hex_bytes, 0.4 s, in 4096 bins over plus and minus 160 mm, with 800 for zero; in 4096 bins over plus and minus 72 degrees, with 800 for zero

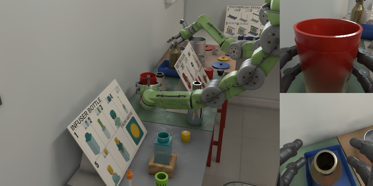R 213 589 1935, -63 61 47, 59 0 80, 79, tips 18 -48 147, 18 48 147, -18 45 147, -18 -46 147. L 28 706 1504, -2 18 98, 100 0 2, 84, tips 19 51 147, 18 -49 146, -18 -49 146, -18 50 146. Base. Camera 815, -1 45 90, 100 2 0

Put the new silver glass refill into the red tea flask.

8687DC71A80080080077280085B8008007A78008007A77FC80085480080080080080080080073C800800800800800800800800800800800800800800800
